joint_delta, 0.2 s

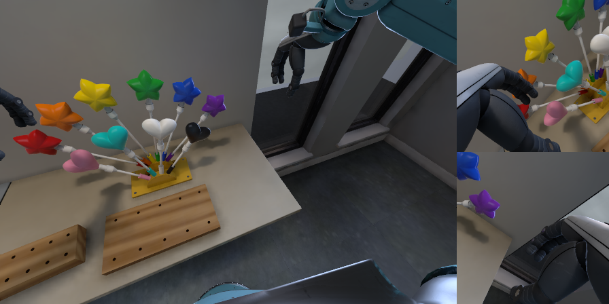R joints 107 56 -76 114 75 -89 57, 488 -242 422, 1 0 -100, 100 0 1, 49, tips 15 15 124, 24 79 125, 6 79 125. L joints 122 72 -89 125 83 -85 53, 428 301 422, 0 0 -100, -100 0 0, 69, tips 15 -4 125, 24 -89 125, 6 -89 125. Torso joints 370. Base. Head -13 48. Camera 125 -18 625, 65 -15 -74, -23 -97 0

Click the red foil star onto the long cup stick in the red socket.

done
